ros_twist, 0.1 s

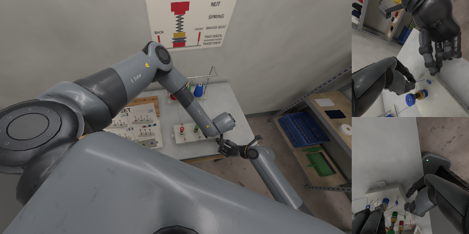R 386 -134 61, 30 92 -23, -26 -15 -95, 5, tips 17 31 123, 25 61 125, 6 44 75, -13 40 67. L 458 -105 90, 19 38 -91, -52 82 23, 0, tips 16 -42 123, 24 -51 124, 6 -44 69, -13 -41 62. Base. Head 22 62. Camera 110 24 741, 44 17 -88, 37 -93 0

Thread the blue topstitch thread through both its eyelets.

right_twist: {linear: {x: 0.000, y: 0.000, z: 0.000}, angular: {x: 0.00, y: 0.00, z: 0.00}}
right_gripper: {position: 0.005}
right_thumb: {thumb_x: 0.000, thumb_y: 0.000, thumb_z: 0.000}
right_index: {index_x: 0.000, index_y: 0.000, index_z: 0.000}
right_middle: {middle_x: 0.000, middle_y: 0.000, middle_z: 0.000}
right_ring: {ring_x: 0.000, ring_y: 0.000, ring_z: 0.000}
left_twist: {linear: {x: 0.017, y: 0.020, z: 0.001}, angular: {x: 0.19, y: -0.02, z: -0.09}}
left_gripper: {position: 0.000}
left_thumb: {thumb_x: 0.000, thumb_y: 0.000, thumb_z: 0.000}
left_index: {index_x: 0.000, index_y: 0.000, index_z: 0.000}
left_middle: {middle_x: 0.000, middle_y: 0.000, middle_z: 0.000}
left_ring: {ring_x: 0.000, ring_y: 0.000, ring_z: 0.000}
cmd_vel: {linear: {x: 0.000, y: 0.000}, angular: {z: 0.00}}
head: {pan: 0.00, tilt: 0.00}
